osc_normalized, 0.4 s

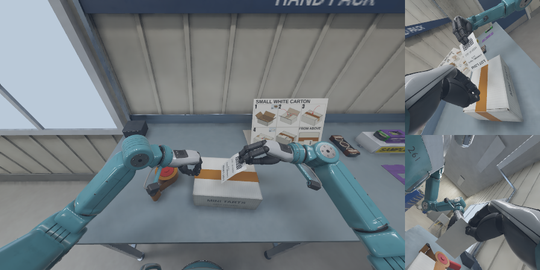R 383 -129 277, 6 82 -57, 4 57 82, 0, tips 16 44 123, 21 53 125, 6 52 124. L 394 28 192, 9 -19 -98, -43 88 -21, 0, tips 15 -41 124, 22 -51 125, 4 -50 125. Base. Head 0 42. Camera 121 -1 620, 74 0 -67, 0 -100 0

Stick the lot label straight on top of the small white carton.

[0.000, 0.000, 0.000, 0.000, 0.000, 0.000, 1.00, 0.000, 0.000, 0.000, 0.000, 0.000, 0.000, 0.001, 0.014, 0.016, 0.000, 0.000, 0.000, 0.000, 0.000, 0.000, 1.00, 0.000, 0.000, 0.000, 0.000, 0.000, 0.000, 0.000, 0.000, 0.000, 0.002, 0.002, 0.003, 0.000, 0.000]
